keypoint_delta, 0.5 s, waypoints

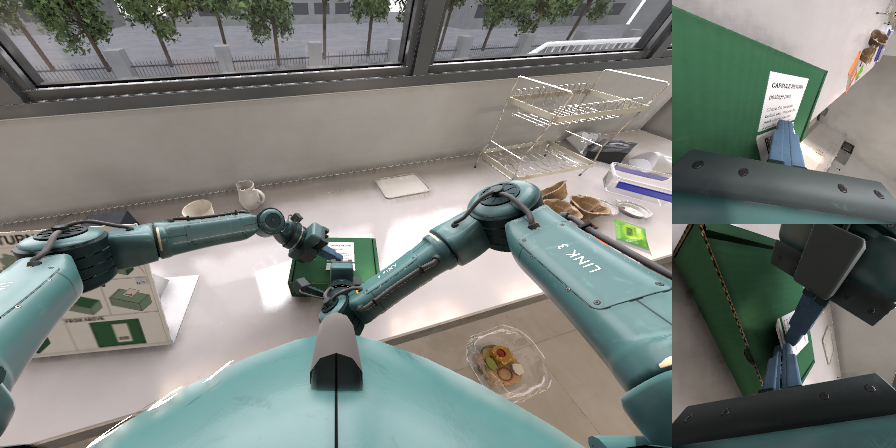R 14 497 320, 2 56 83, 1 -83 56, 0. L 4 501 358, 77 64 -1, 64 -77 -1, 0. Base. Head 0 46. Camera 1422, 0 72 70, 100 0 0

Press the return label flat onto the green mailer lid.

R500501503501501499500502500 L502500536503497500497503500 B500500500
